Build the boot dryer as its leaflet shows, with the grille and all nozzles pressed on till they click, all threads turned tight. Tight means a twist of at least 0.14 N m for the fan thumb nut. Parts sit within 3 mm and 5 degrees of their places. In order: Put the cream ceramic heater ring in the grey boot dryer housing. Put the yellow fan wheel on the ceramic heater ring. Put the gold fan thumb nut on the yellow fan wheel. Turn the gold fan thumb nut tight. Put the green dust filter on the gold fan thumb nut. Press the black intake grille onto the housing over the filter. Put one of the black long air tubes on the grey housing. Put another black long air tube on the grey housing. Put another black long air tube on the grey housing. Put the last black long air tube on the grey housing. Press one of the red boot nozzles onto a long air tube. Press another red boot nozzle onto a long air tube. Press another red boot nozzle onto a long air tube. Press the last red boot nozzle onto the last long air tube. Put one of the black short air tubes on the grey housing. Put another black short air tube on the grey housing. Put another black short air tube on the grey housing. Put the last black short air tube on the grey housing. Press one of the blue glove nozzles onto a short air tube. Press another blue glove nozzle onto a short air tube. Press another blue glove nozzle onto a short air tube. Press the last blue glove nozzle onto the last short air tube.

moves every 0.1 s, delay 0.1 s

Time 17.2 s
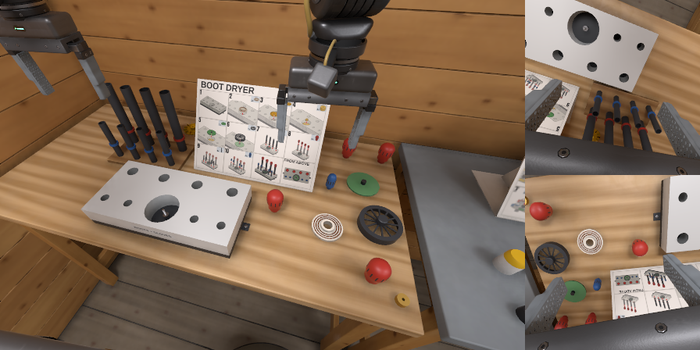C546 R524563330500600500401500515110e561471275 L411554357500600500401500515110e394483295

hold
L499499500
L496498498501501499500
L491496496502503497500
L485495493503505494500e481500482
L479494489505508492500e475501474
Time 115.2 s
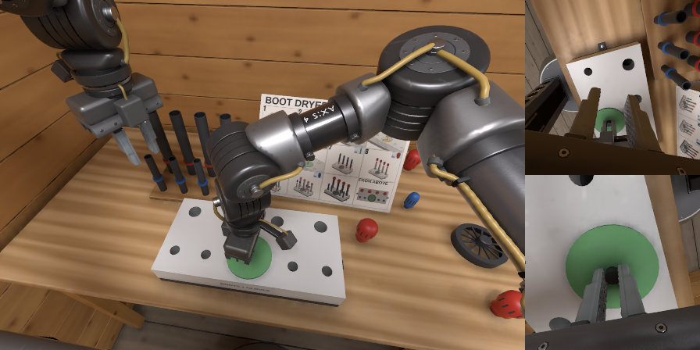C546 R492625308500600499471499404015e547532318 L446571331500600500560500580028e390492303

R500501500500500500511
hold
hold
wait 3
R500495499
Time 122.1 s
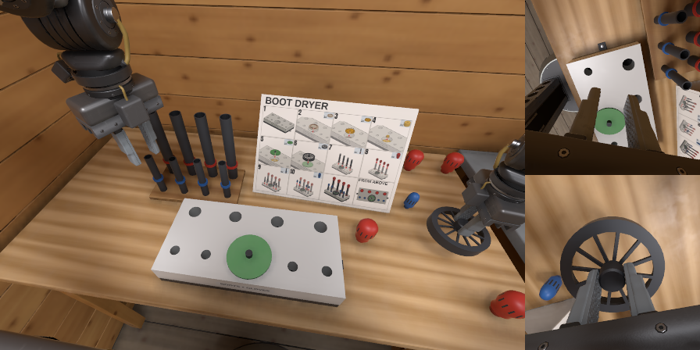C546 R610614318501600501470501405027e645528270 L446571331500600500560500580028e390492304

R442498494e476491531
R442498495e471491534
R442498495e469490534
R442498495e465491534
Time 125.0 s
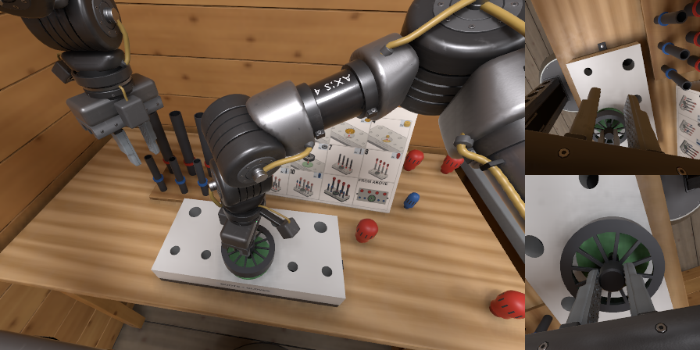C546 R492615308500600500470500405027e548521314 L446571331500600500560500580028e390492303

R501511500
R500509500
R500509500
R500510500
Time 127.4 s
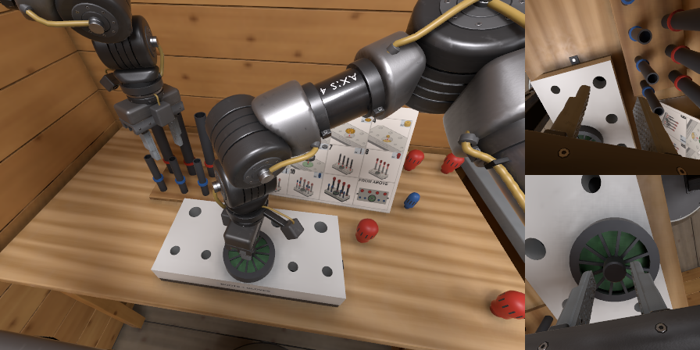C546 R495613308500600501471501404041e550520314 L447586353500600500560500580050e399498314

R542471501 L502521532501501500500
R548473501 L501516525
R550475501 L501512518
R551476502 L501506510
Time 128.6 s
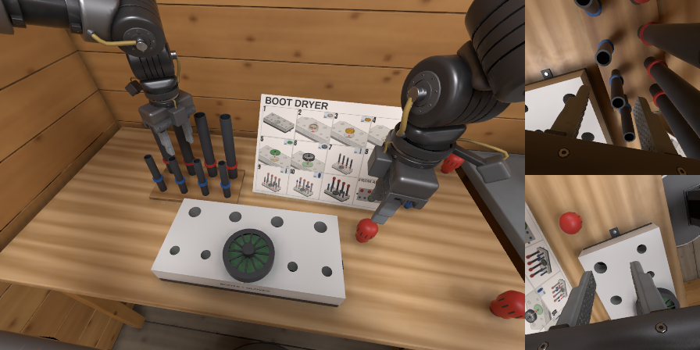C546 R553583309499600501471501404041e608498290 L448595367500600500561500579050e406506323

R548478502e529487460
R543480502e521486462
R537483501e515490469
R529487501e510494478 L499500500
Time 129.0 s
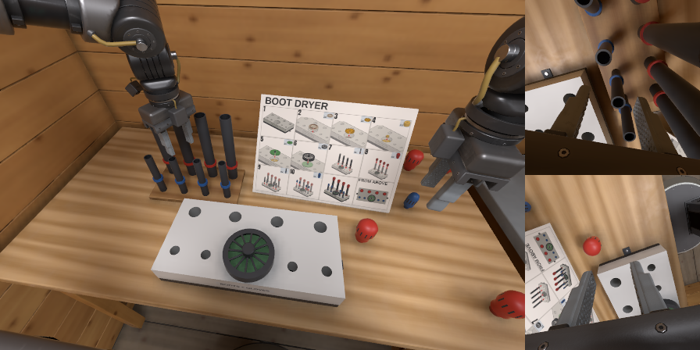C546 R572574310499600501471500404041e621493274 L448595367500600500561500579050e406506324

R521491501
R512495501
hold
hold
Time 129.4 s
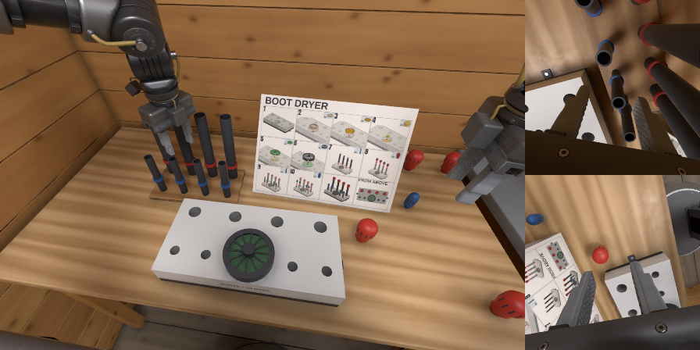C546 R580571310500600501471501404041e625492267 L448595367500600500561500579050e406506323

hold
hold
hold
R500496500e499496501 L500496500e499498501
R500489500e499489501 L500489500e499491501
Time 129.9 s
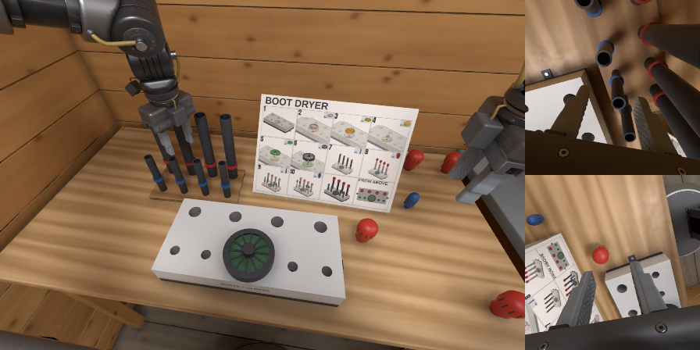C546 R580571310500600501471501404041e625492267 L448595367500600500561500579050e406506323

R500481500e499481501 L500481500e500482501
R500475500e499477500 L500475499e501476500
R500470499e498474498 L500470499e501474498
R500473499e498475498 L500472499e500475499
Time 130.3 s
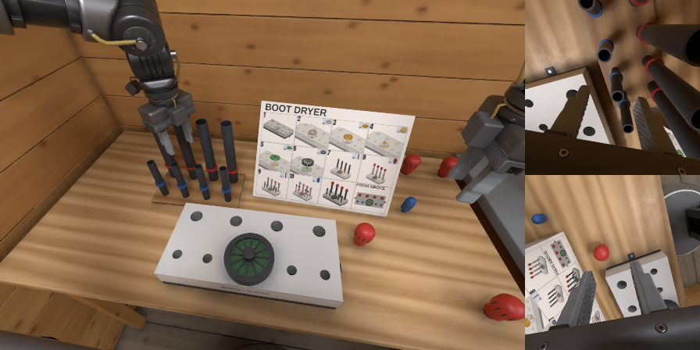C546 R580570310500600501471501404041e625491267 L448595367500600500561500580050e406507323

R500477500e499477500 L500477500e500477500
R500478501e500478501 L500479500e501478501
R500477501e500478501 L500478500e501478500
R500479500e500478501 L500479500e500479500
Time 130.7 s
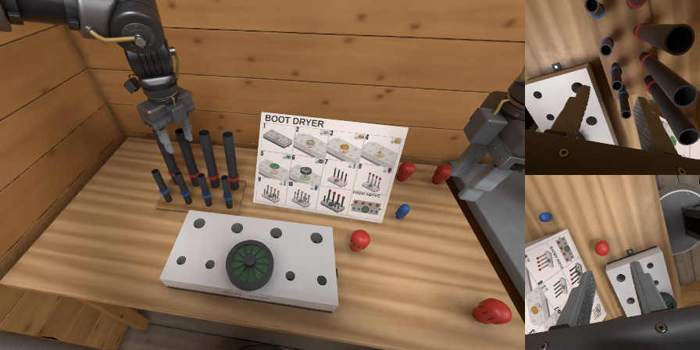C546 R580569310500600501471501404041e624491266 L448594367500600500561500580050e406506323

R500478499e500478500 L500478500e500478500
R500478499e500478501 L500478500e500478500
R500481500e500479502 L500480500e500479501
R500488500e501484503 L500487499e500485502
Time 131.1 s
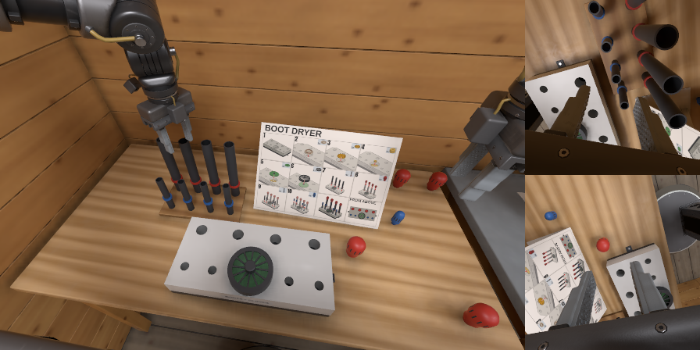C546 R580569310500600501471501404041e625491266 L448594367500600500561500579050e406506323

L500495500
hold
hold
hold
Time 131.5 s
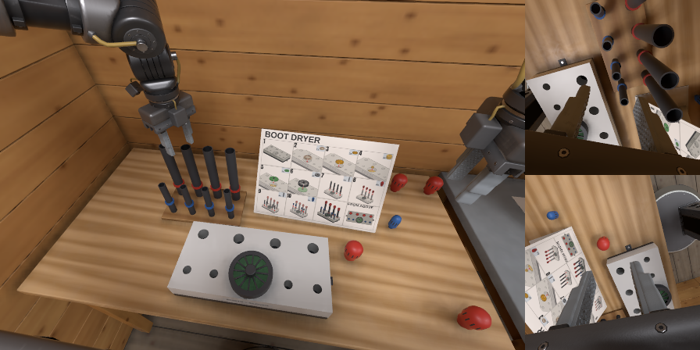C546 R580571310500600501471501404041e625492267 L448596367500600500561500579050e406507324

hold
hold
B500500493
B500500477
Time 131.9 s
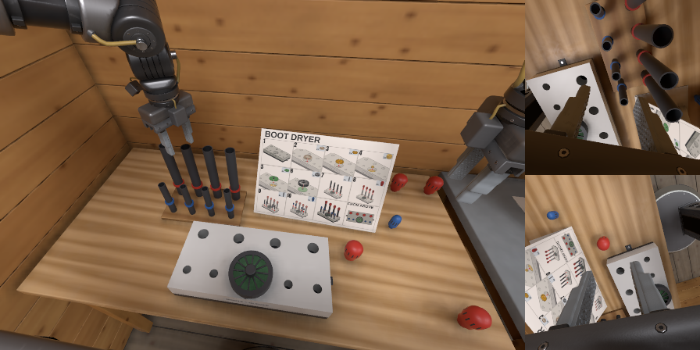C546 R580571310500600501471501404041e625492267 L448595367500600500561500579050e406507324

B500500459
R503500499 L504499500 B500500449
R504500498 B500500450
B500500462
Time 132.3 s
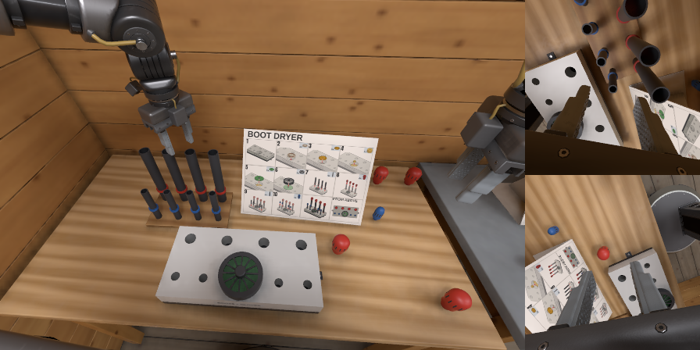C546 R580571310500600501471501404041e625492267 L448595367500600500561500579050e407507324

L498500499 B500500481
hold
R495499501 L494501500
hold
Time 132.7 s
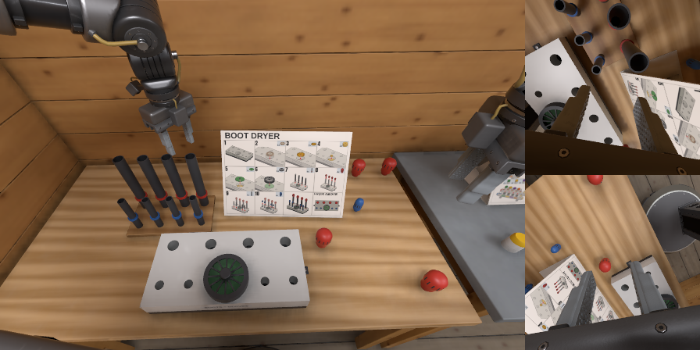C546 R580571310500600501471501404041e624492267 L448595367500600500561500580050e406507324

hold
hold
hold
R499499500
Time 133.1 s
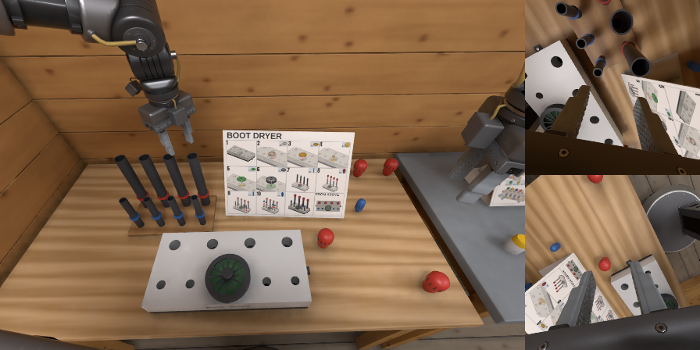C546 R580571310500600501471501404041e625492267 L448595367500600500561500579050e406507324

hold
hold
hold
L501505506
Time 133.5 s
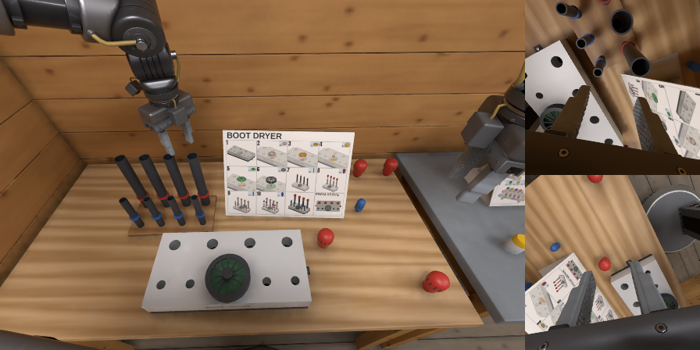C546 R580571310500600501471501404041e625492267 L448595367500600500561500579050e407507324

L501512512
L501520520
L500525525e510525516
L500527522
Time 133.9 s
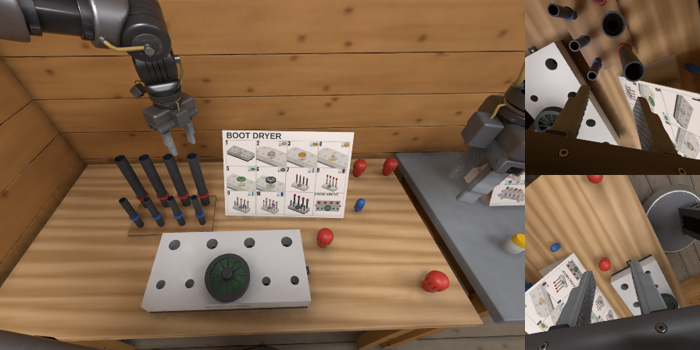C546 R580571310500600501471501404041e625492267 L448599371500600500561500579050e409510327

L500526515
L500519507
L500513502
hold
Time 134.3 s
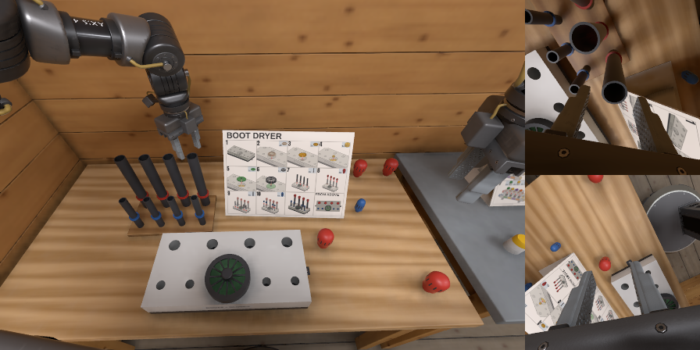C546 R580571310500600501471501404041e625492266 L448610378500600500561500579050e412519331

hold
L500500500
hold
hold
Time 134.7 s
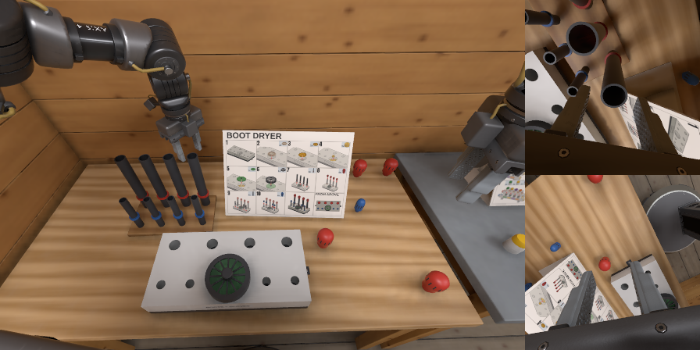C546 R580571310500600501471501404041e625492267 L448611378500600500561500579050e412520332

L501511500500501500500
L502522501
L501529501e499525508
L501528501e497525507
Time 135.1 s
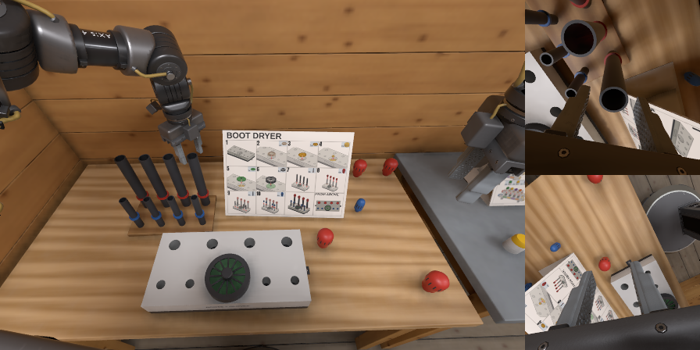C546 R580571310500600501471501404041e625492267 L449615378500600500561500579050e412523333

L500520500
L500510500
hold
hold
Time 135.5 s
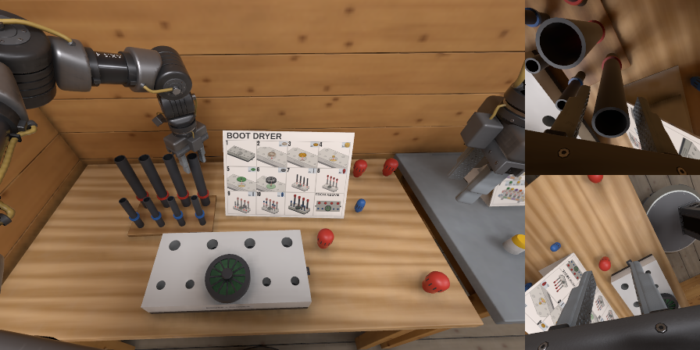C546 R580571310500600501471501404041e625492267 L449624378500600500561500579050e412530335

hold
L500500500500500500460
L500500500500500500460
L500500500500500500460
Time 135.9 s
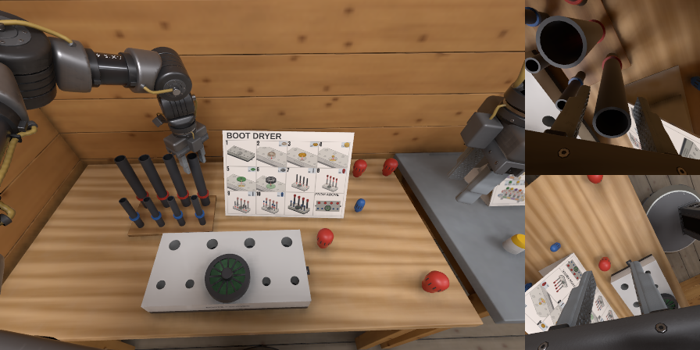C546 R580571310500600501471501404041e625492267 L449624378500600500561500579049e412530335

L500499500500500500465
hold
hold
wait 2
L500491499
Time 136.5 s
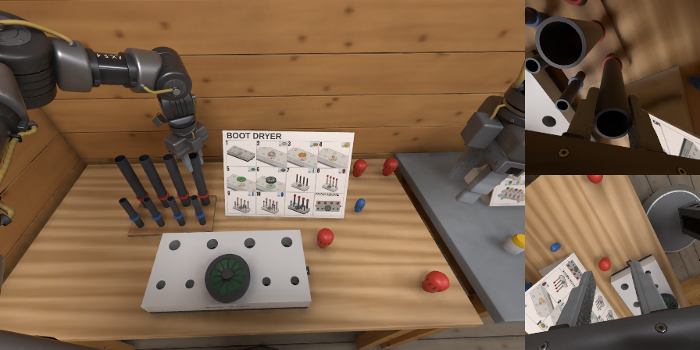C546 R580571310500600501471501404041e625492267 L449624378500600500561500579031e412530335

L500481499
L502470498
L506463495500500499500
L518464486501500499500
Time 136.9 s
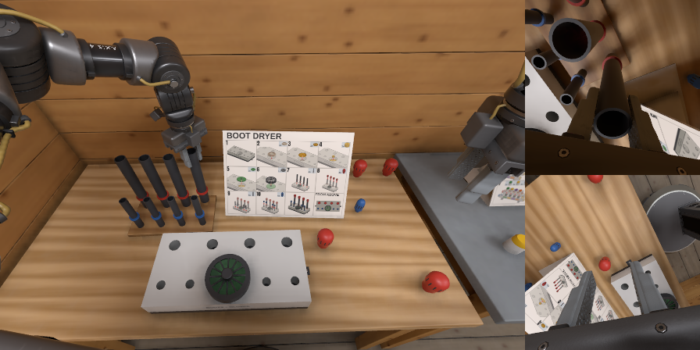C546 R580571310500600501471501404041e625492267 L449618378500600500561500579031e411526334

L531470476501500499500
L540480469502500499500e508484496
L544487466502500498500e511488498
L545493465501500498500e514492500
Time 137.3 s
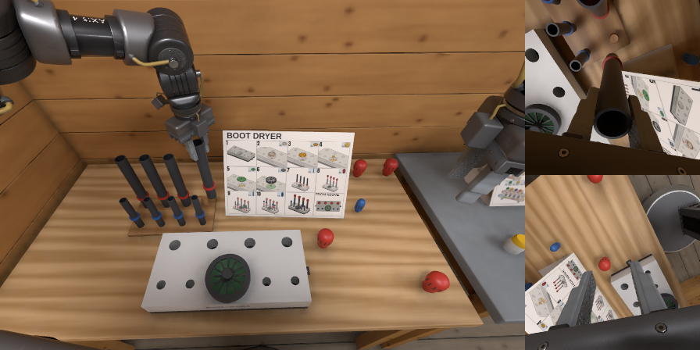C546 R580571310500600501471501404041e625492267 L460605370502600502561497579031e412519331

L545496465501500497500e518495502
L546498465
L545499465502500498500
L545500465502500498500
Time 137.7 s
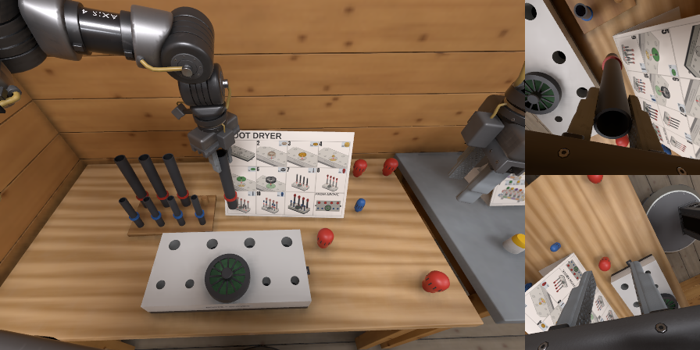C546 R580570310500600501471501404041e625491267 L478603356505600505561493579031e420516332

L545500465502500498500
L545500465501500498500
L544501466501500498500e539496500
L542502468501500498500
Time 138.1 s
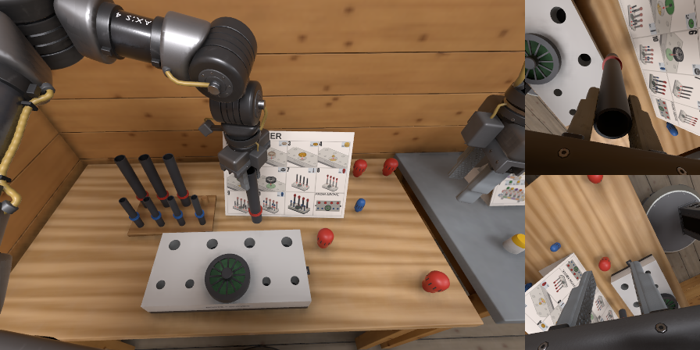C546 R580571310500600501471501404041e625491267 L496603341507599508561490579031e433515333

L537503471501501498500
L530505476501500498500
L522507483
L511509491501500499500
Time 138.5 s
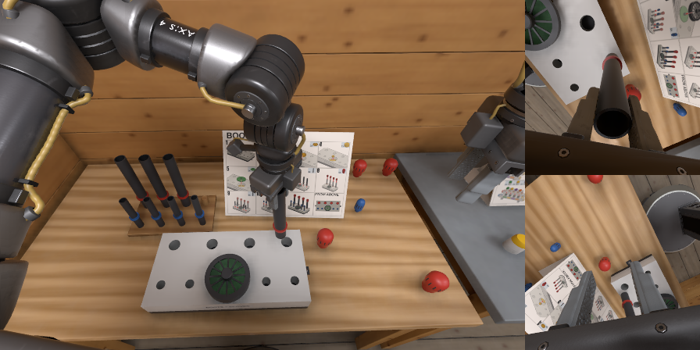C546 R580571310500600501471501404041e625492267 L511605330509599510561487578031e448515332

L504510497
hold
L499502500
hold
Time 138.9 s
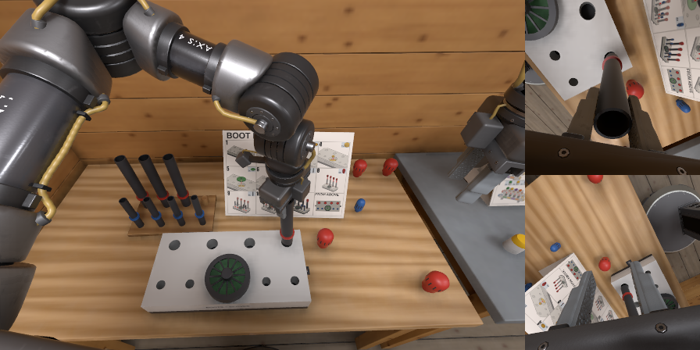C546 R580571310500600501471501404041e625492267 L514608327510599510560486578031e452518333

hold
hold
L501503500
L501505501
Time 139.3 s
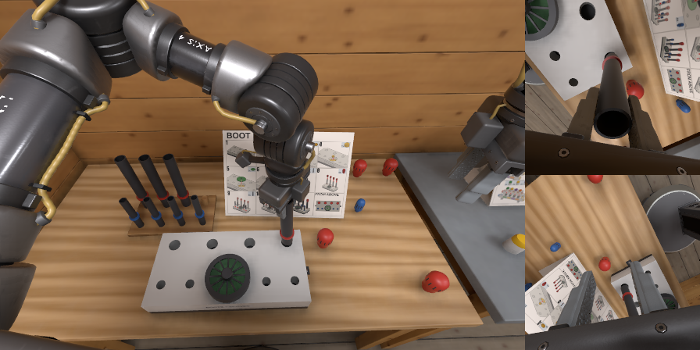C546 R580571310500600501471501404041e625492267 L514608327510599510560486578031e452518333

L501506500
L500504499
L497502497
L496501496
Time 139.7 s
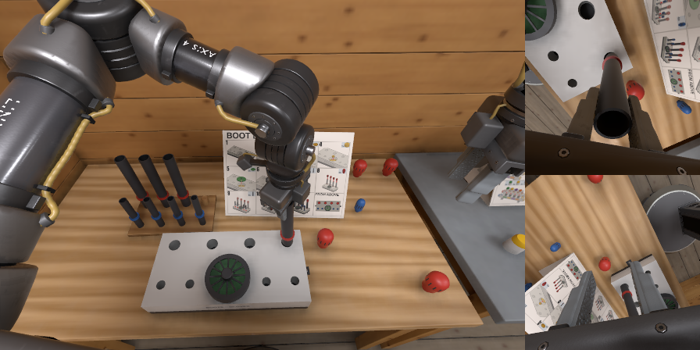C546 R580571310500600501471501404041e625492267 L515610327510599510560486578031e452519333

L500500500498500502500
L505501505495500504500
L508501508494500506500
L509503509494500506500
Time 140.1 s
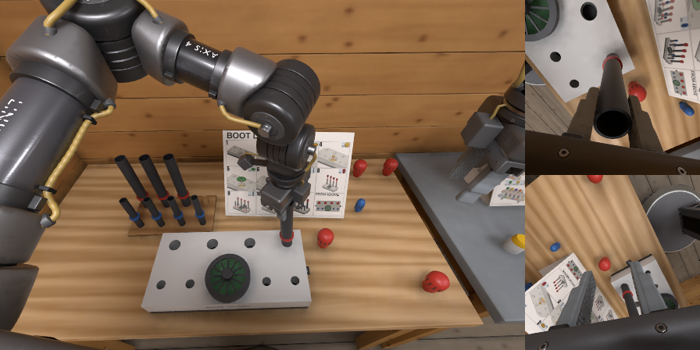C546 R580571310500600501471501404041e625492267 L515610328508599508561489579031e454520333

L508504508495500505500
L507506507496500503500
L504512504498500502500
L501519502
